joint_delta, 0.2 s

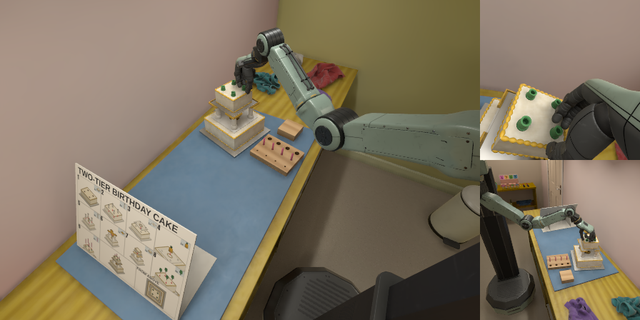R joints -61 51 66 -4 -77 6, 462 703 268, 3 5 -100, 58 81 6, 33, tips 19 28 148, 31 80 150, 8 81 150, -14 49 76. Torso joints 679. Base. Camera -300 294 790, 57 32 -75, 49 -87 -1

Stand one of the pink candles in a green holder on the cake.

R500500500500501500494t500505500i500500499m500498500r500499504
